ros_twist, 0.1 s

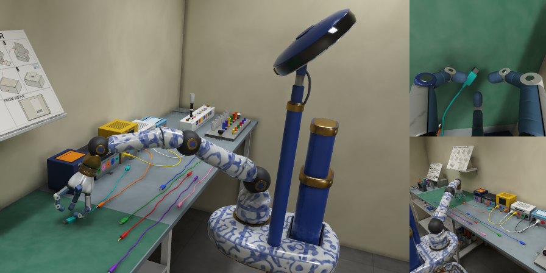R 614 471 838, 25 36 -90, 97 -13 22, 40, tips 0 -29 133, 24 14 132, -24 14 132. Base. Camera -179 1466 1573, 29 -90 -33, -94 -33 8

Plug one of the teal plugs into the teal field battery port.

twist: {linear: {x: 0.002, y: -0.003, z: 0.009}, angular: {x: 0.00, y: 0.00, z: 0.00}}
gripper: {position: 0.039}
thumb: {thumb_x: 0.000, thumb_y: 0.022, thumb_z: 0.001}
index: {index_x: -0.012, index_y: -0.006, index_z: -0.001}
middle: {middle_x: 0.015, middle_y: -0.008, middle_z: -0.002}
cmd_vel: {linear: {x: 0.000, y: 0.000}, angular: {z: 0.00}}
